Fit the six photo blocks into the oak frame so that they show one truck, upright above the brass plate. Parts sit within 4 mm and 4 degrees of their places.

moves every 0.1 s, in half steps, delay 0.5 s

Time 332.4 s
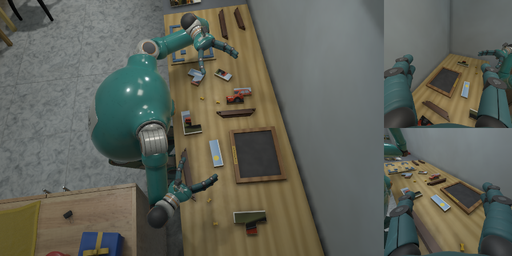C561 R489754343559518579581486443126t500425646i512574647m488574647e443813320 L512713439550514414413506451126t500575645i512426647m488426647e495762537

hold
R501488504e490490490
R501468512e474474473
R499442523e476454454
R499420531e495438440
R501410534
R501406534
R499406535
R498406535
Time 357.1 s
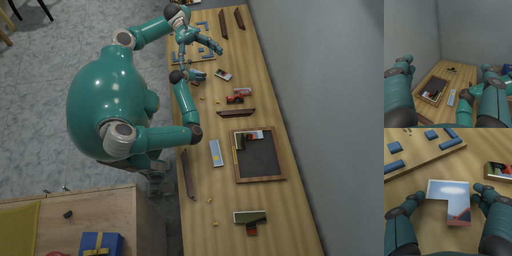C561 R485801498534569563591491460093t500445646i512555647m488555647e482768388 L495690424543514411410506457126t500575645i512426647m488426647e471733530

Rt500504500m500501500
Rt500507500i500495500m500495500
Rt500516500i500489500m500487500
Rt500522498i500484499m500479499
Rt500518499i500489500m500481500
Rt500515499i500494500m500482500
Rt500509500i500502501m500484500
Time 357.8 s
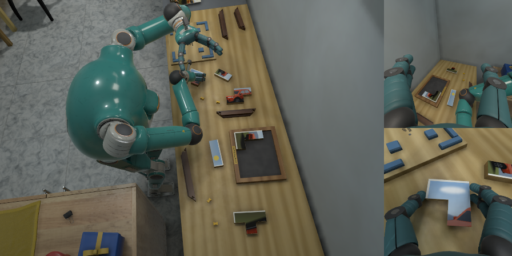C561 R485801498534569563591491460085t500448646i512549647m488551647e482768388 L495690424543514411410506457126t500575645i512426647m488426647e471733530

Rt500505500i500505500m500487500
Rt500503500i500507500m500489500
R500498500t500502500i500507500m500491500
R500490500t500502500i500506500m500492500
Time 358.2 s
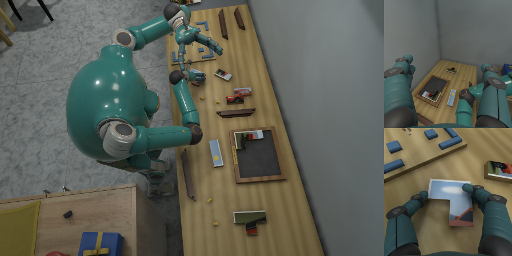C561 R485801498534569563591491460073t500453646i512534646m488553647e482768388 L495690424543514411410506457126t500575645i512426647m488426647e471733530

R500480500t500502500m500493500
R503468495500502500500t500502500i500503500m500494500
R510458488500504500500
R521454475500508500500t500502500
R534456460500512500500i500501500
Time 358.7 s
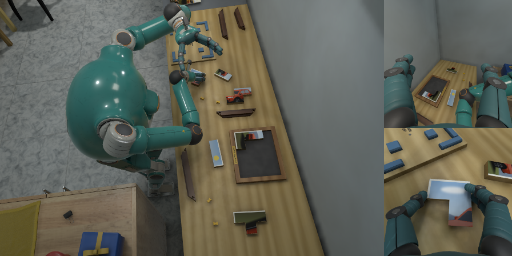C561 R485801498534569563591491460078t500451646i512540647m488552646e482768388 L495690424543514411410506457126t500575645i512426647m488426647e471733530

R547466443500516500500
R558480428500520500500m500495500
R564492418498524500500i500501500e511506438
R567498416498526500500
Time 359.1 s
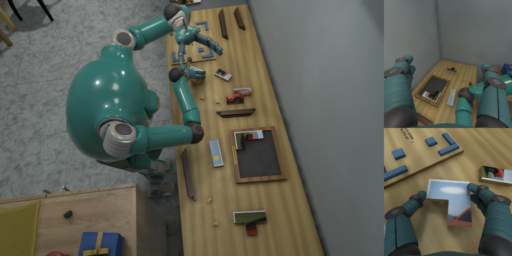C561 R486794497535569563591491459082t500449646i512544647m488551646e484765388 L495690424543514411410506457126t500575645i512426647m488426647e471733530

R568500417500526500500
R567500416500524500500
R567502416500524500500
R569502415500526500500
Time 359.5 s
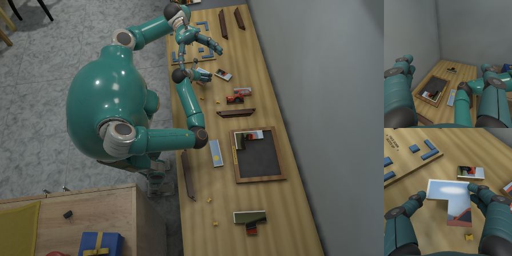C561 R495787485542569559585491449082t500449645i512545647m488551646e489763379 L495690424543514411410506457126t500575645i512426647m488426647e471733530

R568502417498526500500
R568500417498526500500
R567500416500524500500
R567500416500524498500
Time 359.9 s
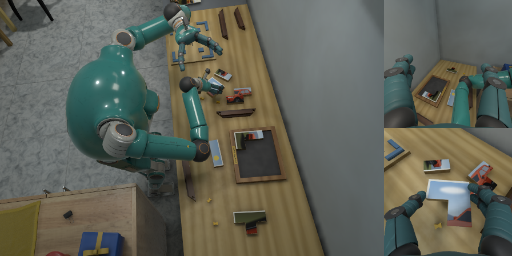C561 R510786466552569549574492433083t500448645i512546647m488551646e490764365 L495690424543514411410506457126t500575645i512426647m488426647e471733530

R568500417500526498500
R569500415498526500500e491496459
R569500415498526500500
R567502416500526500500
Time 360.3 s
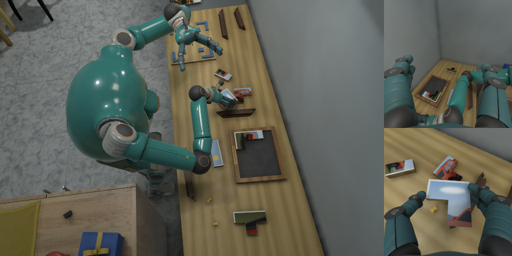C561 R526787448560570538560492420083t500448645i512546647m488551646e490763352 L495690424543514411410506457126t500575645i512426647m488426647e471733530

R568502417500526498500
R568504417500524498500
R563506425500522500500
R555510433500520500500
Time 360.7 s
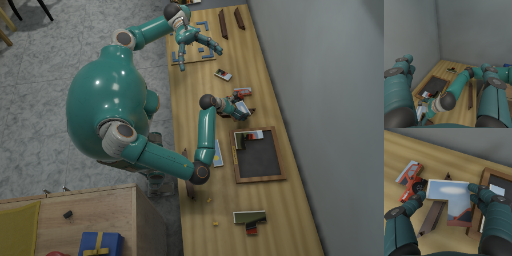C561 R541787429567570526544491411083t500448645i512546647m488551646e489761341 L495690424543514411410506457126t500575645i512426647m488426647e471733530

R542510448500516500500
R529510463500512500500
R516508480
R507506492
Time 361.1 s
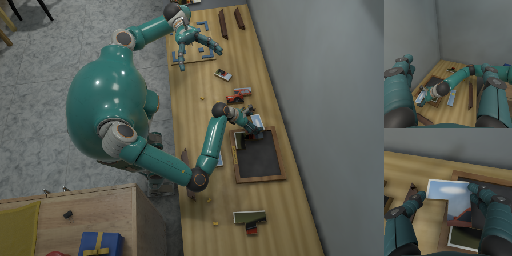C561 R556787410571569513526491404083t500448645i512546647m488551646e487759334 L495690424543514411410506457126t500575645i512426647m488426647e471733530

hold
hold
hold
hold
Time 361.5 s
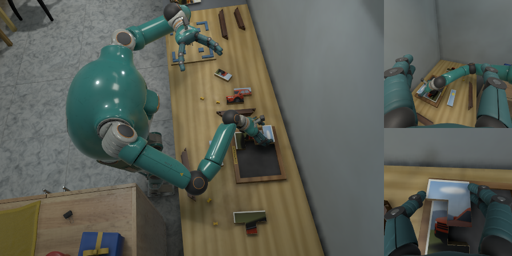C561 R565789399571570505515492401083t500448645i512546647m488551646e486758331 L495690424543514411410506457126t500575645i512426647m488426647e471733530

hold
R500504498502500498500
R500506498503498495500
R500508498501498496500
R502506498502498498500
R502508498
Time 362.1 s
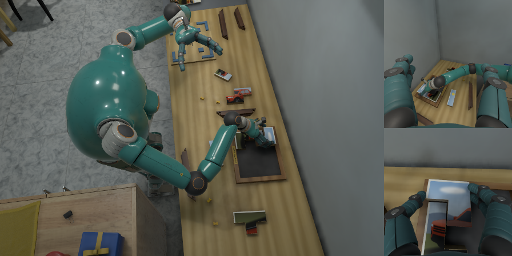C561 R567790397572570504514492401083t500448645i512546647m488551646e486758331 L495690424543514411410506457126t500575645i512426647m488426647e471733530

R500506498
R500508500
R500512500
R498512500
